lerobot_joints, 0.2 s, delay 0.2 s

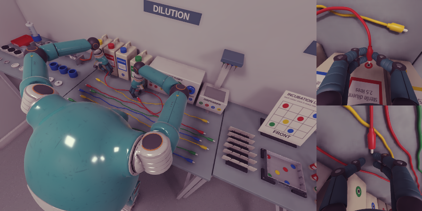R joints 94 20 -76 73 85 -78 -76, 488 84 18, 3 12 -99, -85 53 4, 16, tips 0 -17 145, 12 16 147, -12 16 147. L joints 73 75 -61 87 92 -74 -61, 545 354 59, 16 -12 -98, 0 99 -13, 8, tips 0 14 144, 12 -12 146, -12 -11 146. Torso joints 471. Base. Camera -150 -293 784, 61 20 -76, 41 -91 8
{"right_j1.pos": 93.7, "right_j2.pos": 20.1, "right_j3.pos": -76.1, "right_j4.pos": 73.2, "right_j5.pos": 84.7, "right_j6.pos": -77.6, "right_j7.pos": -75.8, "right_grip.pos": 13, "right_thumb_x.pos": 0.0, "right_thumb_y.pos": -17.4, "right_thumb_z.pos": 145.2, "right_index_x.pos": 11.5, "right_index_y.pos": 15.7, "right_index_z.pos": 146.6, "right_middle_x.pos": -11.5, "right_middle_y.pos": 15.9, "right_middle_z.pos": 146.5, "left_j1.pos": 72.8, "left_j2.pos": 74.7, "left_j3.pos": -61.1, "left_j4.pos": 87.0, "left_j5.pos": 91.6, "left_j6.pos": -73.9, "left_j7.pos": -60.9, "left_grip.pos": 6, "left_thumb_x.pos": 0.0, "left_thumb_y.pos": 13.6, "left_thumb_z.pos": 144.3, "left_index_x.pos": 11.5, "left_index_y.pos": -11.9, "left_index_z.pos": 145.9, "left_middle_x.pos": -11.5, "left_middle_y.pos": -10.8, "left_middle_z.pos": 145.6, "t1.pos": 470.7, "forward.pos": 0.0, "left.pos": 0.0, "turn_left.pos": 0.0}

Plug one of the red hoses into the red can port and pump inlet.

{"right_j1.pos": 93.1, "right_j2.pos": 21.9, "right_j3.pos": -76.2, "right_j4.pos": 77.1, "right_j5.pos": 84.2, "right_j6.pos": -77.6, "right_j7.pos": -73.7, "right_grip.pos": 18, "right_thumb_x.pos": 0.0, "right_thumb_y.pos": -21.1, "right_thumb_z.pos": 145.2, "right_index_x.pos": 11.5, "right_index_y.pos": 19.2, "right_index_z.pos": 146.5, "right_middle_x.pos": -11.5, "right_middle_y.pos": 20.0, "right_middle_z.pos": 146.5, "left_j1.pos": 72.8, "left_j2.pos": 74.6, "left_j3.pos": -61.1, "left_j4.pos": 87.0, "left_j5.pos": 91.6, "left_j6.pos": -74.0, "left_j7.pos": -60.9, "left_grip.pos": 0, "left_thumb_x.pos": 0.0, "left_thumb_y.pos": -15.4, "left_thumb_z.pos": 127.3, "left_index_x.pos": 11.5, "left_index_y.pos": 12.7, "left_index_z.pos": 133.0, "left_middle_x.pos": -11.5, "left_middle_y.pos": 11.7, "left_middle_z.pos": 134.1, "t1.pos": 470.7, "forward.pos": 0.3, "left.pos": 0.0, "turn_left.pos": 0.0}
